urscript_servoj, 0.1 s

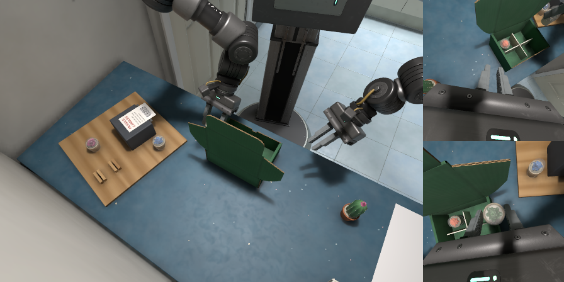R joints 109 17 -128 123 -72 -26 37, 526 -223 145, 47 -21 -86, -40 -92 0, 46. L joints 102 37 -118 118 -26 -15 -75, 539 93 175, 36 -57 -74, -85 -53 0, 16. Torso joints 806. Base. Camera 978 -73 857, -48 -17 -86, -26 97 -4
servoj([1.9049, 0.2899, -2.2270, 2.1414, -1.2591, -0.4532, 0.6535]) # right
rq_move(148) # right
servoj([1.7740, 0.6387, -2.0681, 2.0590, -0.4574, -0.2630, -1.3157]) # left
rq_move(219) # left
set_torso([0.806])
set_base([0.000, 0.000, 0.0000])

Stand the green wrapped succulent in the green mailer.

servoj([1.8577, 0.2222, -2.1949, 2.0043, -1.2186, -0.4428, 0.5258]) # right
rq_move(152) # right
set_base([0.000, 0.000, 0.0003])
